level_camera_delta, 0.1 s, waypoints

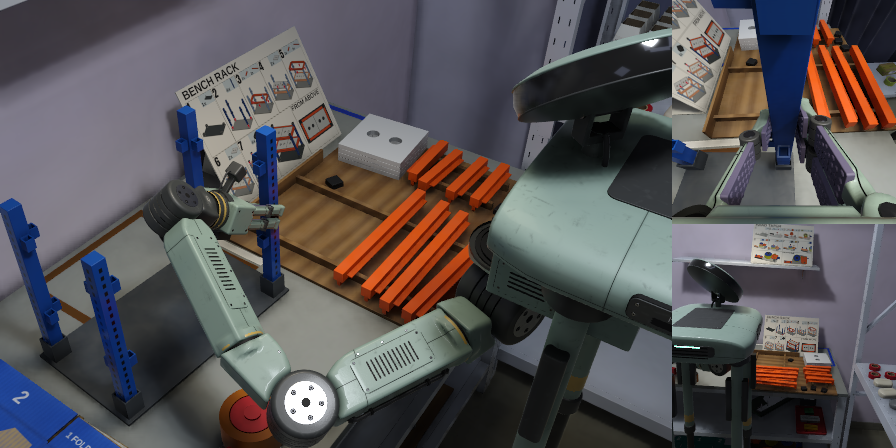R -110 832 1055, 51 54 66, 79 0 -61, 24. Base. Camera 1043, 1 63 78, 100 -2 0

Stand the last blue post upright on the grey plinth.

R500526500500500500490 B500500500
